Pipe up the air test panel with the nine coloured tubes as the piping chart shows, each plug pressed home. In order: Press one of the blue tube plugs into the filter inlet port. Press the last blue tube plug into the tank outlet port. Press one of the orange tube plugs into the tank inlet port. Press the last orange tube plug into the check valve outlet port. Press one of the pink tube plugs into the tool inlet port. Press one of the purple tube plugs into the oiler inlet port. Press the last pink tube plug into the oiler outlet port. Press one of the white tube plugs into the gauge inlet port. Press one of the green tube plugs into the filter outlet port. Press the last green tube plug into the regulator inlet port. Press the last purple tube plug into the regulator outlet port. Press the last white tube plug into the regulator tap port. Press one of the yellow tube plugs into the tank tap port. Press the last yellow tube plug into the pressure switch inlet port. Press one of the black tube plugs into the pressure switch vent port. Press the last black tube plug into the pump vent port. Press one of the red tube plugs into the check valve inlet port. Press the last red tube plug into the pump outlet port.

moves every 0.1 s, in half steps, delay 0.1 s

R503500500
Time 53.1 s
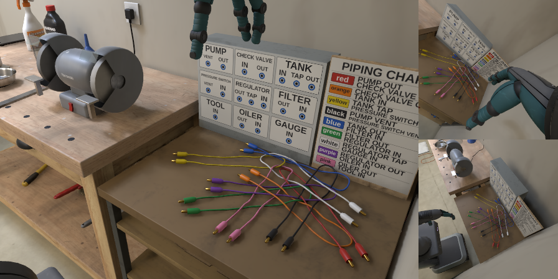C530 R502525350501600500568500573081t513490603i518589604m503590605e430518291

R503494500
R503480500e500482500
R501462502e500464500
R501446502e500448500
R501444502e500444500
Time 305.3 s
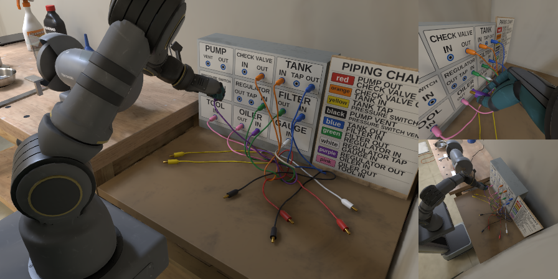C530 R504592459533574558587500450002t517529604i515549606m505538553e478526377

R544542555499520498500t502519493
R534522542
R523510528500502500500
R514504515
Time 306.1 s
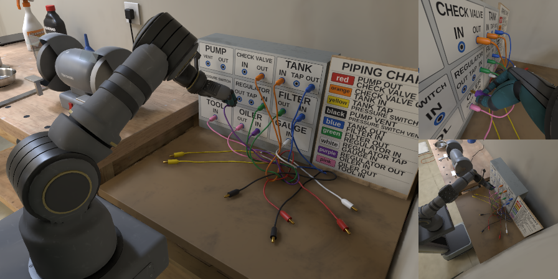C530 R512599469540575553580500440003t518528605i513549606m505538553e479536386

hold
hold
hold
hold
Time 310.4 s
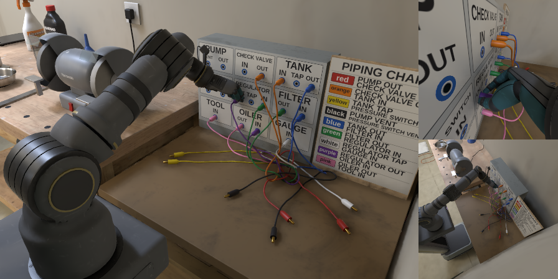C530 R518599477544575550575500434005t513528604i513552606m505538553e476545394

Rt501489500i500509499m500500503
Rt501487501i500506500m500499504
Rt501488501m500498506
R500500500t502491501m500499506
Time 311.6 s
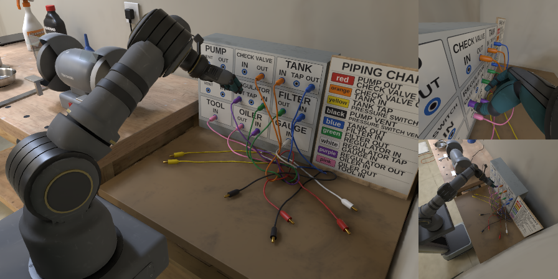C530 R513586468543575551578498437019t513517604i513560605m505536562e477529381

R523456386479460490500
R548482382474450486500
R573510380473442484500
R588526381472438482500
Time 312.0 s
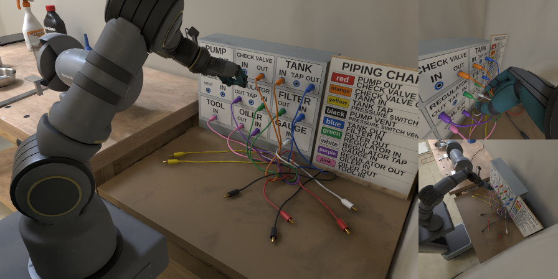C530 R517579449536578552590486459017t513518604i513560605m505536562e472515360

R596534382473440484500
R599536383475442487500e470480429
R599538383479446492500e498498430
R601540382479448497500e529514418
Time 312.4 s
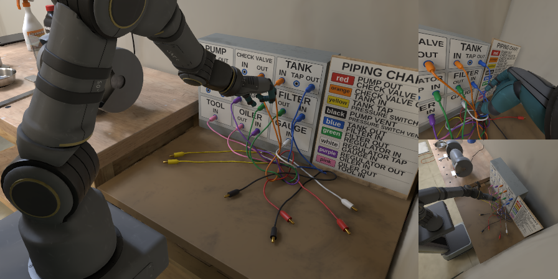C530 R533584430526582550596473495017t513518604i513560605m505536562e466510346

R600540385479452501500
R604540392482456505500
R607548404481460507500
R610560419479464508500
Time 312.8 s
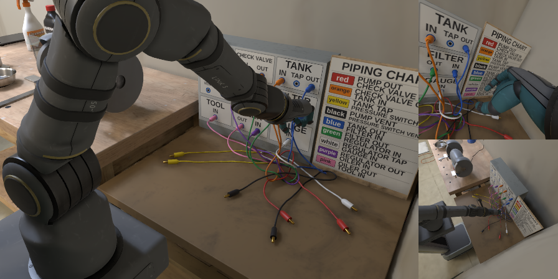C530 R550591411512588546594475525017t513518604i513560605m505536562e476516333

R611576437479468511500
R612588453477472512500
R607590463477476512500
R598584471479480511500
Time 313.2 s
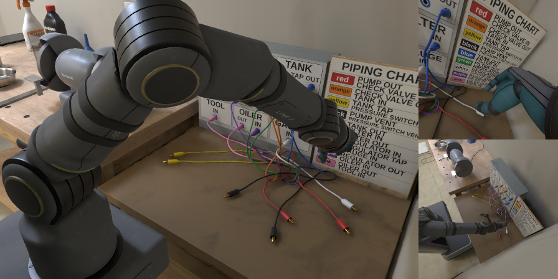C530 R569604399498594535588485545017t513518604i513560605m505536562e491529335

R574566479484484508500
R554546487489490505500
R529524493
R513510499497498499500
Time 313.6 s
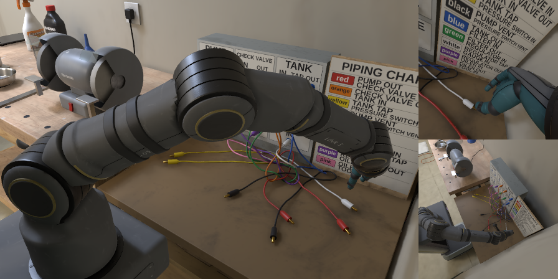C530 R581615395490596525584495554017t513518604i513560605m505536562e499541340

hold
hold
hold
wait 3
R499498503
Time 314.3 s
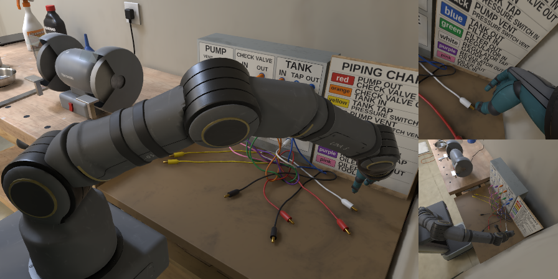C530 R582616395490596525584495555017t513518604i513560605m505536562e500541341

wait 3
R499508503
R497520507500502500500
R493542511500504500500
R491556515
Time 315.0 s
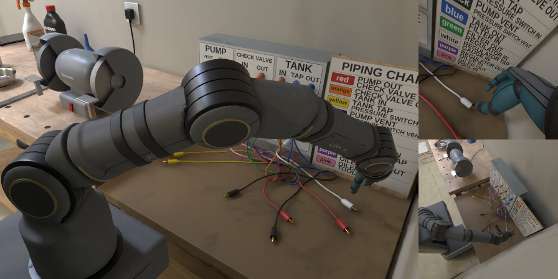C530 R581619396490596525584495554017t513518604i513560605m505536562e500542341

R489566516500504500500
R491564515500504500500
R492556514
R495544510
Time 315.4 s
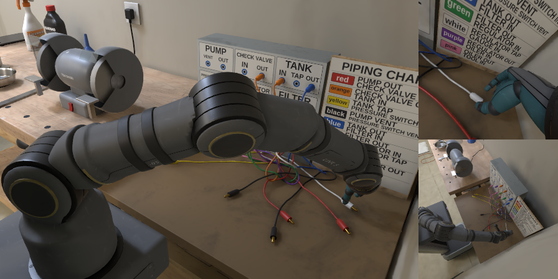C530 R580630399491596525585495552017t513518604i513560605m505536562e502547342

R497530507
R499518503
hold
hold
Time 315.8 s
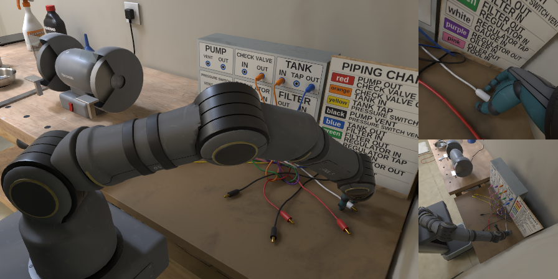C530 R579633399491596525585495552017t513519604i513560605m505536562e503549342

Rt499501500
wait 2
Rt499504500i500496500
hold
Ri500495500
Rt499505500i500495500
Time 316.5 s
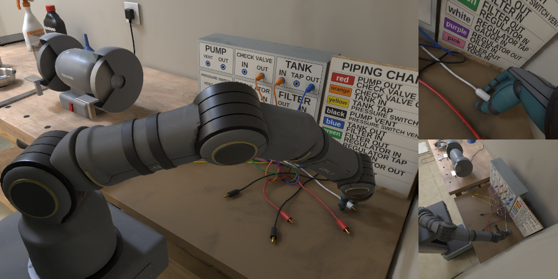C530 R579633399491596525585495552014t513520604i513556605m506536562e503549342

Ri500495500
Rt499505500i500495500
Rt499506500i500495500
Ri500495500
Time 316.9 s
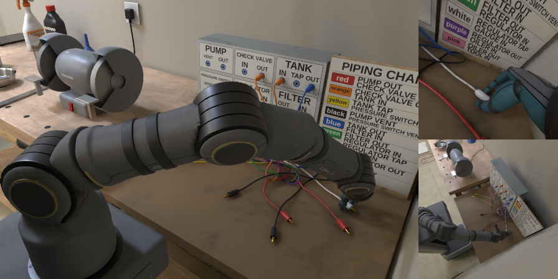C530 R579633399491596525585495552010t514522605i513551605m506536562e503549342

Rt499507500i501495500
Rt499507499i501494500
Rt499506499i500498500
R499508503t499510497i501492497m500500499
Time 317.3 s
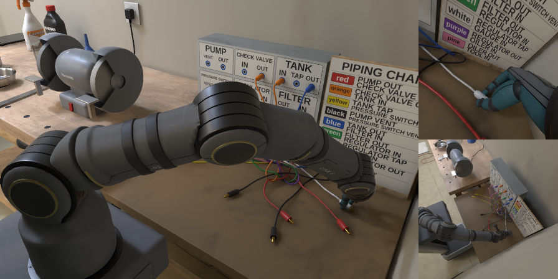C530 R579633399491596525585495552005t514525605i513548606m505536562e503549342

Rt500517495i503485493m500500497
Rt501522492i504479490
Rt501522492m500500497
Rt501523492m500500497
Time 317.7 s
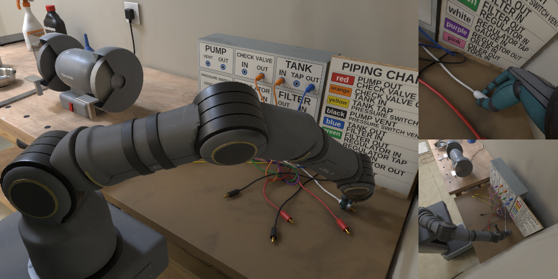C530 R579633399491596525585495552003t514526605i514546605m506536559e503549342

hold
Rt502522492m500500497
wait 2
Rm500500498
hold
R501504502
R501500502500502500500m500501498
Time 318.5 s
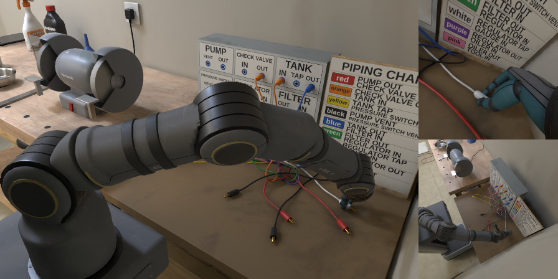C530 R579633399491596525585495552003t513526605i514546605m506537554e503549342

R494492502500506500500
R481484500500514500500
R463476497500526500500t503519493i503483492
R445476495500540500500t502513496i502489496
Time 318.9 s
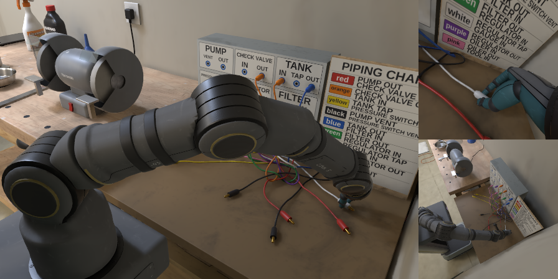C530 R577631399493596526589495546004t513526605i514546605m506538553e501544343

R429482493500552500500t502511497i502491497
R419488492498558501500t501513496i502488495
R414492491498564501500t502514495i502485494
R411494490498566501500t502516495i502483493
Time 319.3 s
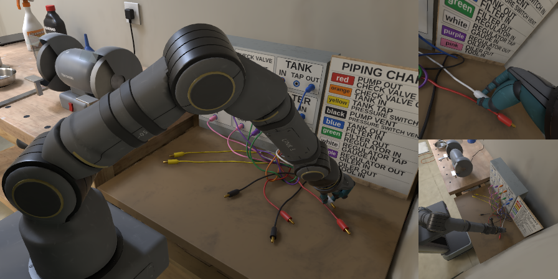C530 R564629398501596527599495515004t514526605i514547606m506538553e492529351

R408496489499568498500t502518494i503482492e424446593
R408496489499570498500t502520493i502480491e426458582
R408498489497570499500t503521492i502479490
R408500489498570501500
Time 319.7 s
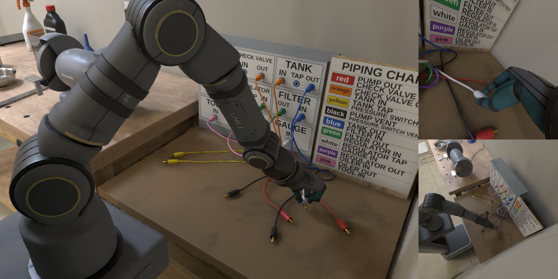C530 R549628396512596525597494475003t514527605i514547606m506538553e480521365

R406502491497568502500
R406502491498570501500
R406500493498568501500
R406500493499568503500
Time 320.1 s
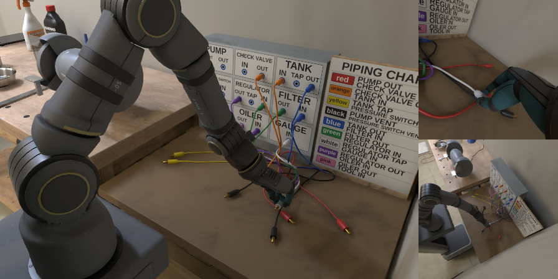C530 R534628394521596518579494439003t515527605i513547606m506538553e472519370

R407500495499568503500
R407500495499570503500
R412504496498566501500
R420508496498560501500
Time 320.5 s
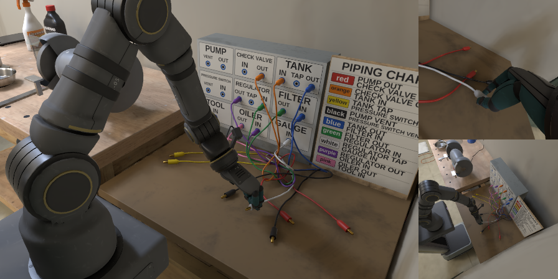C530 R518628392526596509549495413003t515527605i513547606m506538553e470519374

R437514497499546503500
R458522501499532503500
R477526501501518502500t501518494i504482492
R491524501t500512496i502488495
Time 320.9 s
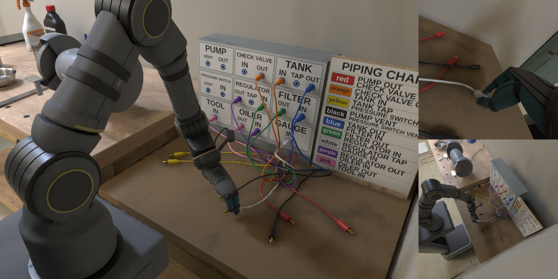C530 R510631392527596503529495404003t515527605i513547606m506538553e470522377

R498516501t500510497i502490496
hold
Ri502489496
hold
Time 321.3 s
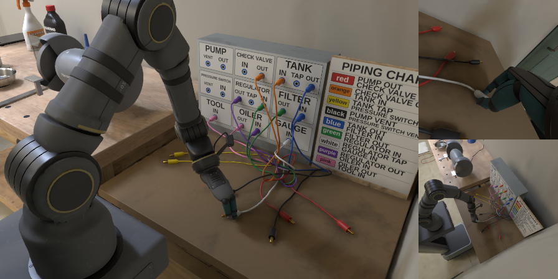C530 R509633392527596503528495404004t514526605i514547606m506538553e471523379

hold
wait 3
Rt500508498i501491497
Rt500503499i500497499
Rt500499500i500501500
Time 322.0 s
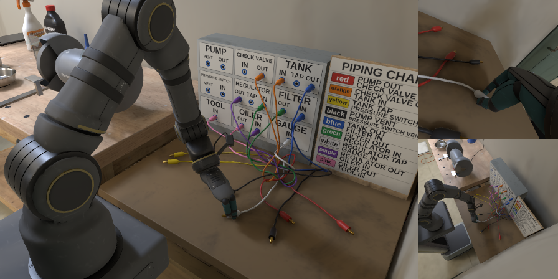C530 R509633392526596503528495404004t514526605i513548606m506538553e471523378

Rt500499500i500501500
Rt500498500i500502500
Rt500498500i500502500
Rt500495500i499506500m500500501
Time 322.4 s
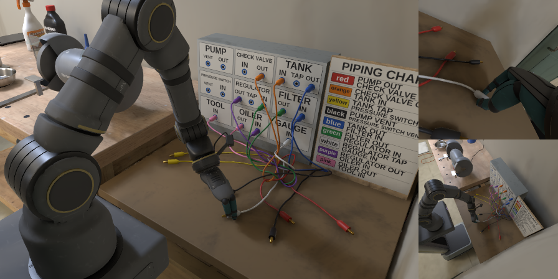C530 R509633392526596503528495404007t514524605i513550606m506538553e471523378

Rt500493500i500510500m500499504
Rt499495500
Rt499498500m500499506
Rt499501500m500500505
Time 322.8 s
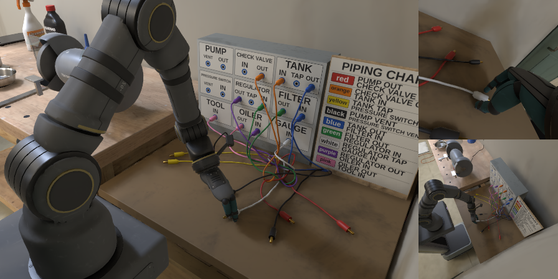C530 R509633392526596503528495404017t513518605i513559606m506537556e471523378

Ri499500500m500500505
hold
R496494498
R491484496
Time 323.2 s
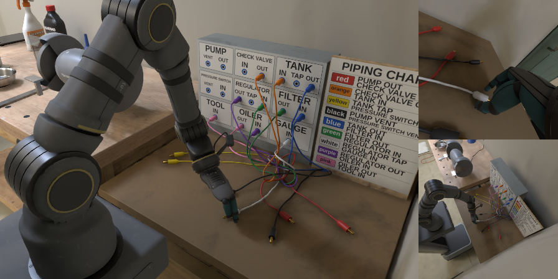C530 R509633392526596503528495404017t513519605i513560606m506536561e471523378

R485466495500498500500
R482450495502494499500
R494438499506484498500
R515432505512470497500
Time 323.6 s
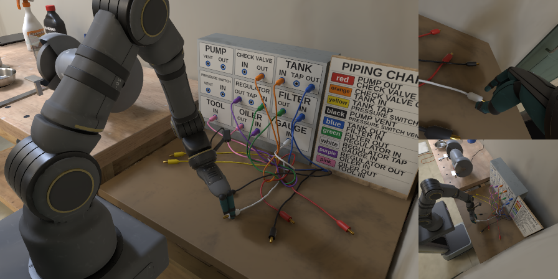C530 R507627391527596504530496405016t513519605i512559606m506536562e466517374

R546432516521452496500
R570436524527438497500
R582448529529426498500
R583460530528422499500
